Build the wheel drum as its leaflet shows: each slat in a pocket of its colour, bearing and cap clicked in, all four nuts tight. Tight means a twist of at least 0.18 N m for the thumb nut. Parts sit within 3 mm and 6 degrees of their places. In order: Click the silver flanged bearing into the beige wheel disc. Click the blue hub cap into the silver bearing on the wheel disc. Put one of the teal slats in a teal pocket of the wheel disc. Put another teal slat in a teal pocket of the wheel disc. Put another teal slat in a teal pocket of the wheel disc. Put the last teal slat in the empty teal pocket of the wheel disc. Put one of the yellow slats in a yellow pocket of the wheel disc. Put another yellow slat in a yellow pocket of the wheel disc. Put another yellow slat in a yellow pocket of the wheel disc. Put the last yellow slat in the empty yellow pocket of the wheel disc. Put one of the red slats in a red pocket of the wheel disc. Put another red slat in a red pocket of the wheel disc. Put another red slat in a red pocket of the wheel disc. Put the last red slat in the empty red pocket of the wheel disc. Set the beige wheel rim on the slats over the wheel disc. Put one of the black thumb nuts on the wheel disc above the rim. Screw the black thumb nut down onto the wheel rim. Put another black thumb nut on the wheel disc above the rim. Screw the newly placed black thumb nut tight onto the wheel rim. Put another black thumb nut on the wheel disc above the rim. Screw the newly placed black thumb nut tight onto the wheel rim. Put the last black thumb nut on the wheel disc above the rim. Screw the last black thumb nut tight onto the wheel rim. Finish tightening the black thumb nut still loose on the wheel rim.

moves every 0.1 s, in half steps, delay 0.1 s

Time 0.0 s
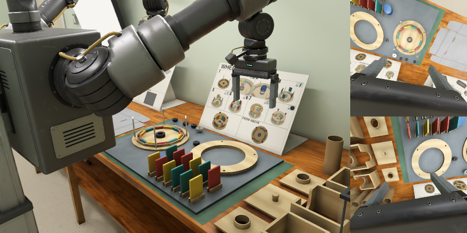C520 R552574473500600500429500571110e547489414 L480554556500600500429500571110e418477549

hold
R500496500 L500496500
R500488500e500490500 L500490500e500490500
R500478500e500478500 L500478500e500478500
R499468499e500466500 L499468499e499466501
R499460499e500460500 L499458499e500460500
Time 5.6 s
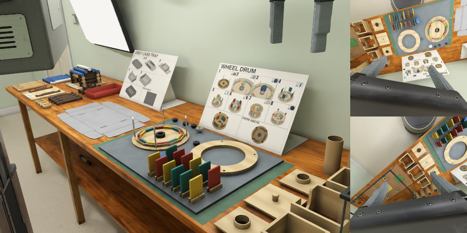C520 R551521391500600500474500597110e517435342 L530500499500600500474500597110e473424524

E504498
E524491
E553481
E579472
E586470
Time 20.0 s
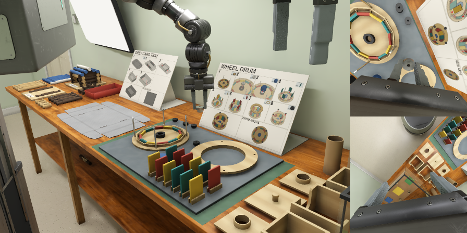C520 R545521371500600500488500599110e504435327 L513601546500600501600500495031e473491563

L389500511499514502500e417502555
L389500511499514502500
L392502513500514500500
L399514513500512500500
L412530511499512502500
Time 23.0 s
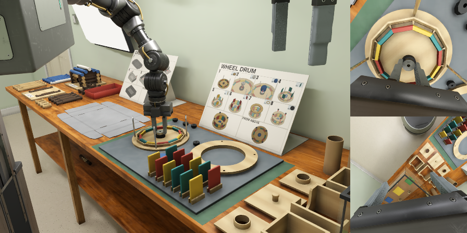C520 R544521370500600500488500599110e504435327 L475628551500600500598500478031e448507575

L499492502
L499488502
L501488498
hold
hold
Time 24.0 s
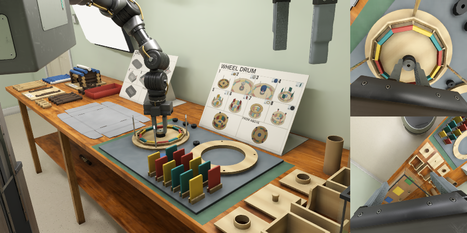C520 R545521371500600500488500599110e504435327 L475627551500600500597500477031e447507575

hold
hold
hold
hold
L500496500
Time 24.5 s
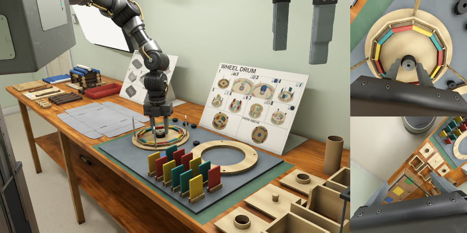C520 R545521371500600500488500599110e504435327 L475628551500600500597500477044e448507575

L500478500
L500456500e495466513
L500426500e484450521
L500404496500498500500
L501398482500492500500
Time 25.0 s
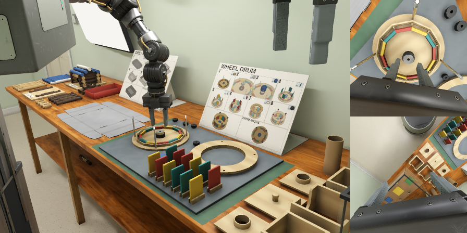C520 R545521371500600500488500599110e504435327 L475616551500600500597500477044e446501578

L501410462499484502524
L505446437501474503500
L507480417502466501500
L508498406500462500500e571516466
L508500406499460502500e574520461
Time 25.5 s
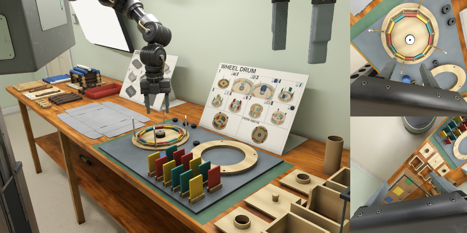C520 R545521371500600500488500599110e504435327 L476601536500600501600500498068e447494579

L508500406499460502500e577526451
L507500405500462500500e576526449
L506500407500462500500
L506502407500460500500
L507512408500460500500
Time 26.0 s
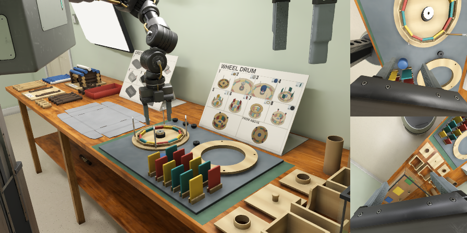C520 R545521371500600500488500599110e504435327 L478601512500600500594500533068e467500566

L508526415500464500500
L504554443500476500500
L500574475e503552470
L500574496e490546485
L499556502e488534493
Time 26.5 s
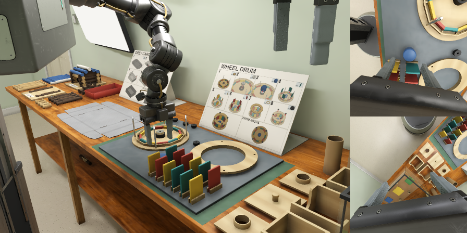C520 R545521371500600500488500599110e504435327 L479613496500600501585500553068e478512551

L499530502e491518500
Le496504503
L502500501500498500500
hold
hold
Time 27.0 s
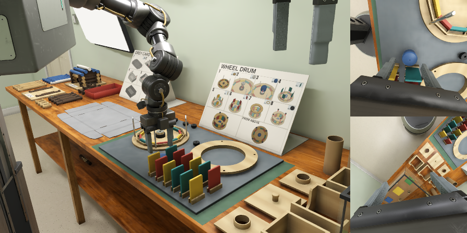C520 R545521371500600500488500599110e504435327 L479619497500600500585500553068e477517550

L502512501
L503526502
L502540501
L502546501
L502542501
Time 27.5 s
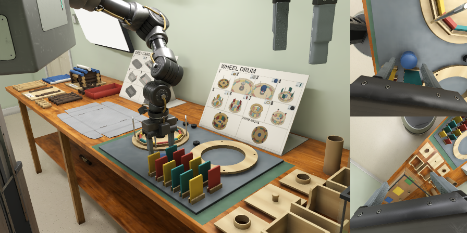C520 R545521371500600500488500599110e504435327 L480625497499600500585500553068e476520549

L500532500
L498520499
L500508500
hold
hold
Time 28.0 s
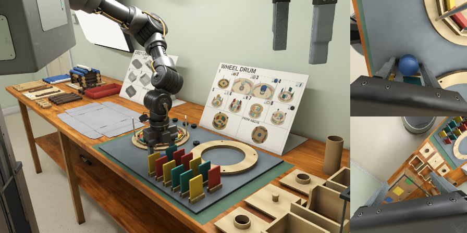C520 R545521371500600500488500599110e504435327 L480631497500600500585500553068e474524547

L500500500498500499460
L500500500498500499460
L498500499500500500460
hold
L500500500500500500460
L500500500500500500490
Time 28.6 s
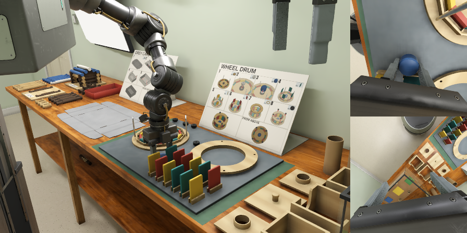C520 R545521371500600500488500599110e504435327 L480631497500600500585500553048e474524547

L500498500500500500490
L500482500500500500490
L500460500e511472509
L500432500e518456512
L499410502e520444518
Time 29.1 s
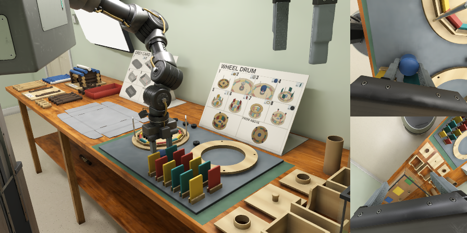C520 R545521371500600500488500599110e504435327 L480626497500600500585500553048e475522548

L500398504
L500398509502504501500
L496422537502516501500
L492452564501528503500
L491478582499534502500
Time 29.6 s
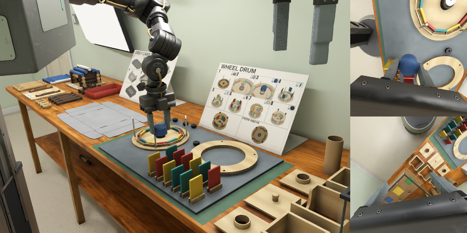C520 R545521371500600500488500599110e504435327 L480603502500600500589500546048e477506555

L492494589500536500500
L491500591500536500500e430472560
L491500586500536500500e431470554
L492500585500536500500e430474548
L492500585501536498500e431476542
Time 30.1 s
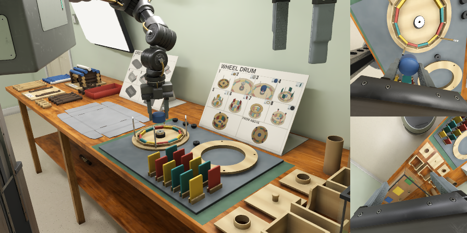C520 R545521371500600500488500599110e504435327 L477601525499600500599501516048e460498571

L491500586500536500500
L491502586500536500500
L491516582500534500500
L493530571501530498500
L496538544501520498500
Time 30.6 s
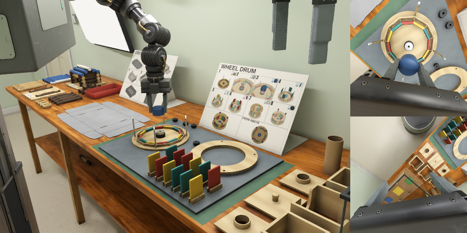C520 R545521371500600500488500599110e504435327 L475603547500600500599500484048e444493580

L499538518
L501526503
hold
hold
L498498499
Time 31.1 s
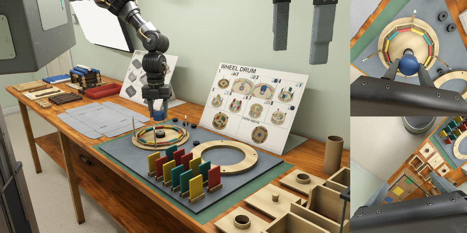C520 R545521371500600500488500599110e504435327 L475610551500600500598500478048e442496580

L498498499500502500500
hold
L500508500
L500524500
L500542500
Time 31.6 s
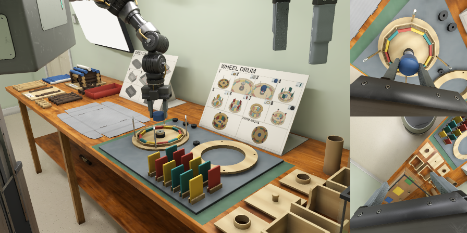C520 R545521371500600500488500599110e504435327 L475611551500600500597500477048e442497580

L499556502
L499558502e523532483
L499552502
L500540500500500500500
L498528499
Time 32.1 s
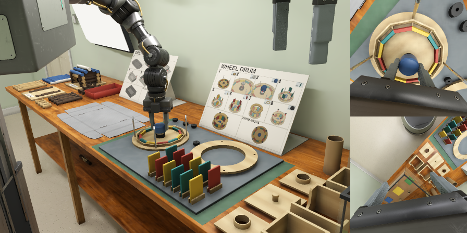C520 R545521371500600500488500599110e504435327 L475625551500600500597500477048e447504576

L500520500
L498518499
L500518500
L500518500
L499522502
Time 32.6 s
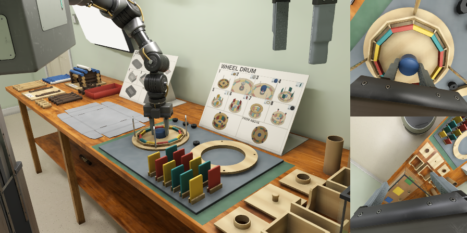C520 R545521371500600500488500599110e504435327 L475629551500600500597500477048e448508574

L499530502
L499532502
L499532502
L499526502
L499514502
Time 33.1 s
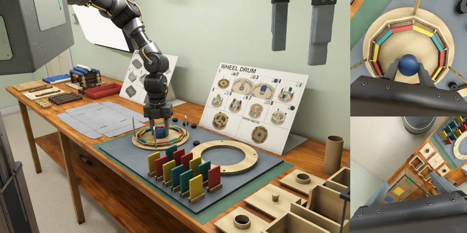C520 R544521370500600500488500599110e504435327 L475630551500600501597500477048e449509574

L499504502
L499494502
L499488502
hold
L499492497
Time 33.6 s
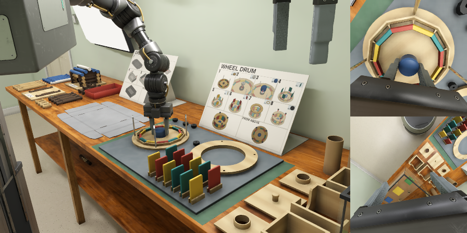C520 R545521371500600500488500599110e504435327 L475629552500600500597500477047e448508575

hold
hold
hold
L500504500
L500508500500500500515
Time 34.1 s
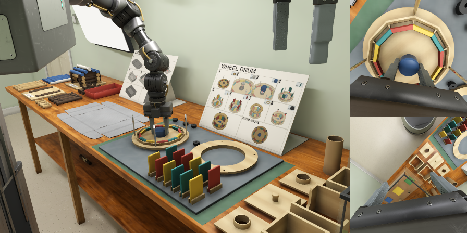C520 R545521371500600500488500599110e504435327 L475629551500600500597500477047e448508575

L501506498
hold
L498500499
L499498502
L499480502
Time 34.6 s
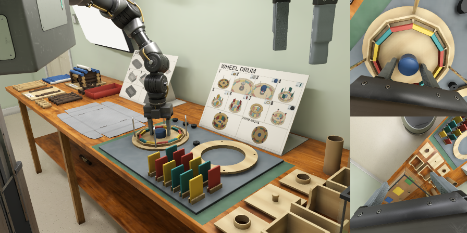C520 R545521371500600500488500599110e504435327 L475630551500600500597500477062e448509574

L500456500
L498426499e483450523
L499402497e477438526
L501390494e470438525
L504394484499504502460e479446518
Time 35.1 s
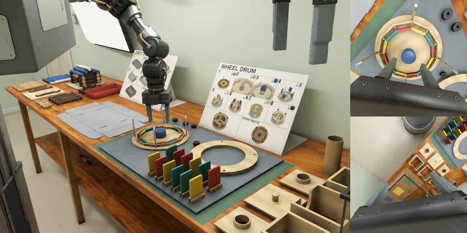C520 R545521371500600500488500599110e504435327 L475612551500600500597500477062e444499579

L511426451499516502500e516468500
L520464415500528500500
L525494393502534501500
L526508387501534503500
L526512387499534502500
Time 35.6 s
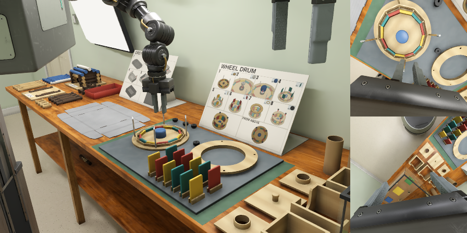C520 R545521371500600500488500599110e504435327 L479600533500600500591500458022e451493577

L526510387498534499500e599526429
L523510389500534500500
L524512390500534500500
L523518392500534500500
L523526401500530500500
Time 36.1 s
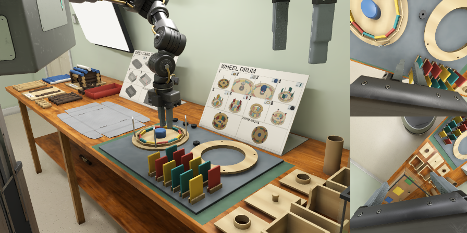C520 R545521371500600500488500599110e504435327 L486603503500600500574500432022e477501558

L516536434500520500500
L505542471e514528467
L499528493498502499500
hold
L501500503
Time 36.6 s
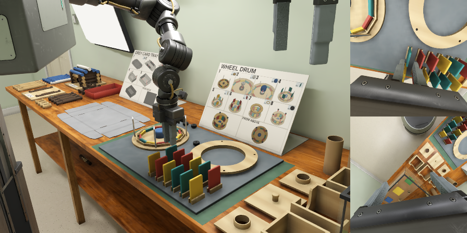C520 R545521371500600500488500599110e504435327 L488611491500600500565500424022e486509543

hold
L501502498
L502516501
L502532505
L501540507
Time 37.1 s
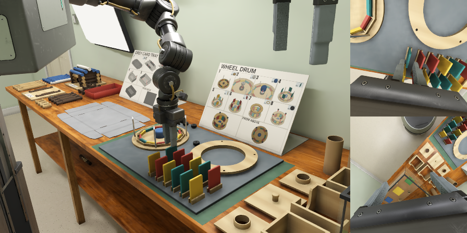C520 R545521371500600500488500599110e504435327 L489613491500600500565500424022e485510543

L501540503
L500526500
L498512499
L500502500
hold
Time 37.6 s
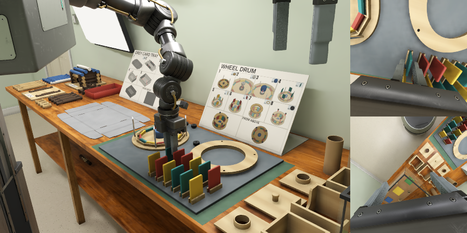C520 R545521371500600500488500599110e504435327 L489620492500600500565500424022e484515542

L500500500500500500477
hold
L500500500
hold
hold
hold
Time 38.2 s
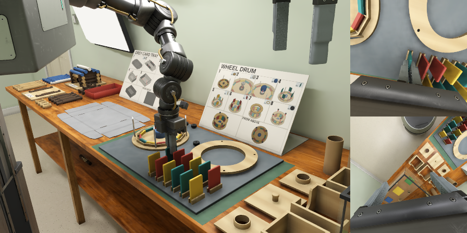C520 R545521371500600500488500599110e504435327 L489620492500600500565500424005e484515542

L499496502
L499480502
L500456500
L500424500
L497402501e518430512
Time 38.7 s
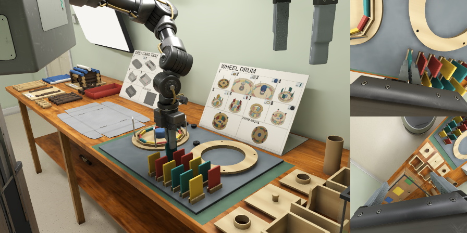C520 R545521371500600500488500599110e504435327 L489614492500600500565500424005e484512544

L494396515
L486406533
L475440566
L464474594
L459496607499502502500
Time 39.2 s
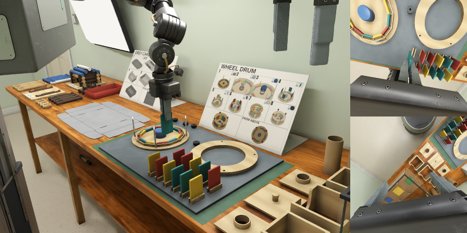C520 R545521370500600500488500599110e504435327 L485592502500600500565500424005e482495553

L460502610
L459504607e396480577
L460502606
L460500606
L459502607
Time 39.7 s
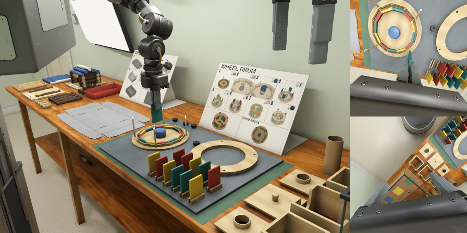C520 R545521371500600500488500599110e504435327 L475593530500600500564500423005e455490576

L460502608503502499500
L460502606
L460502606
L463502600
L470500579
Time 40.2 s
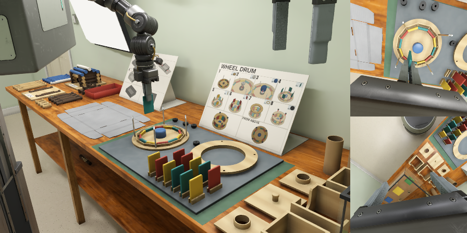C520 R545521371500600500488500599110e504435327 L464593559500600500563500423005e426487585

L479500555
L491500529
hold
L502500501500500500500
L501500498
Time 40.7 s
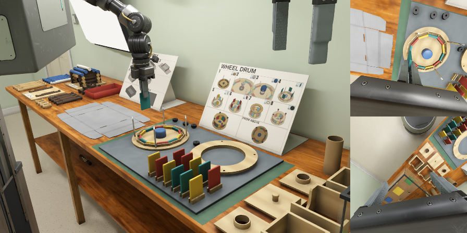C520 R545521371500600500488500599110e504435327 L460593569500600501563501422005e416485587

L500502500
L499520502
L500542504
L500568504
L501582503
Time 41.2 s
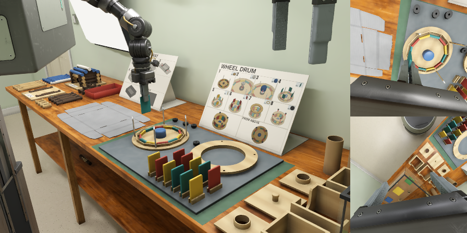C520 R544521371500600500488500599110e504435327 L461599570500600500563500422005e419487586

L501576498
L502558497
L499538497
L499526497
L501520498
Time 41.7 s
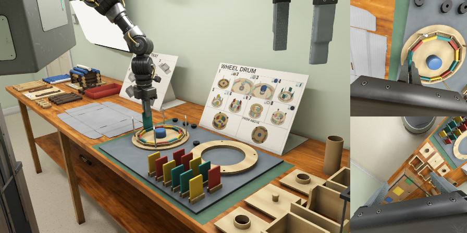C520 R545521371500600500488500599110e504435327 L461616569500600500563500422005e428494584

L500518500
hold
hold
hold
L500502500500500500517
hold
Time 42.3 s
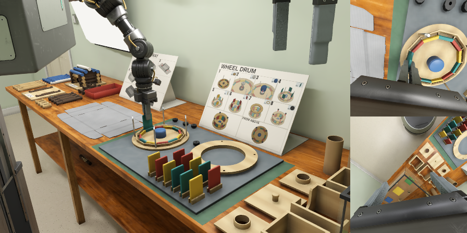C520 R545521371500600500488500599110e504435327 L461618569500600500563500422005e430497583

hold
hold
L500496500
L500480500
L500458500
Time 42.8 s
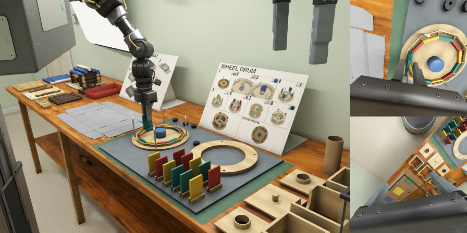C520 R545521371500600500488500599110e504435327 L461618569500600500563501422022e430497583

L499428497
L503410490
L513424459
L521450425
L529478402499500502500e562502491
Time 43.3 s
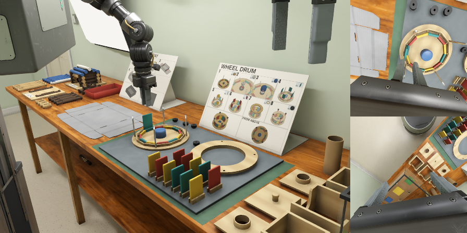C520 R544521371500600500488500599110e504435327 L462600564500600501563500423022e422489586

L536498394
L534506393
L531506391
L531506391
L532506392
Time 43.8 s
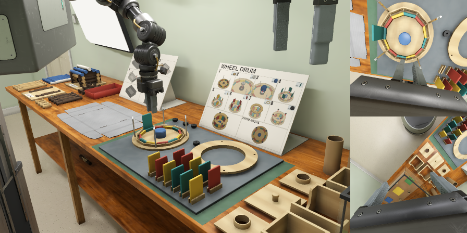C520 R545521371500600500488500599110e504435327 L471600536500600500563500423022e443493580

L531506394e605530439
L532504392500498500500e606526428
L534504393e601526421
L531506394e594526413
L530506393e587524409
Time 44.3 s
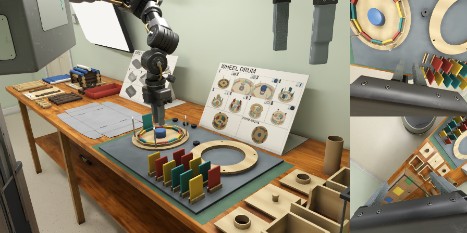C520 R545521371500600500488500599110e504435327 L479601508500600500564500423022e470501563

L531504394e579520402
L532504392e572518398
L533506395e563516395
L531506394e553514397
L531506394
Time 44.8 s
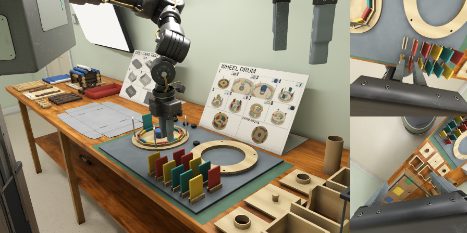C520 R545521371500600500488500599110e504435327 L488603480500600500564501423022e490507537

L531514398
L526524407
L518534439
L508536473
L501526494
